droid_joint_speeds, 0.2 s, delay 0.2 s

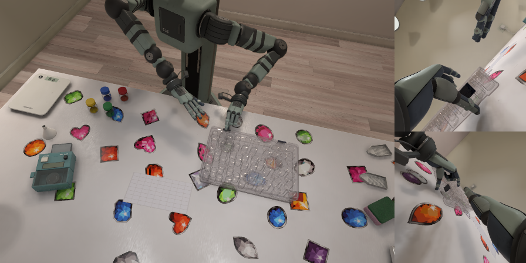R joints 114 -17 59 87 3 16 -49, 401 311 49, 11 43 -90, 31 84 44, 25, tips 47 87 62, 23 122 80, 3 129 86, -15 120 84. L joints 111 134 44 136 -21 19 -123, 382 468 51, 74 21 -63, -61 -18 -77, 53, tips 12 6 104, 13 -82 105, 5 -37 62, -9 -34 55. Torso joints 538. Camera 948 672 827, -50 -30 -81, -57 82 5

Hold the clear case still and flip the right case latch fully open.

[-0.52, -0.18, 0.33, -0.56, 0.28, -0.16, -0.55, 0.68, 0.000, 0.000, 0.000, 0.000, 0.000, 0.000, 0.000, 0.000, 0.000, 0.000, 0.000, 0.000, 0.05, -0.07, -0.02, -0.06, 0.00, 0.03, 0.02, 0.45, 0.001, -0.011, -0.005, 0.000, 0.005, 0.011, 0.000, -0.001, -0.006, 0.000, 0.000, 0.000, -0.006]
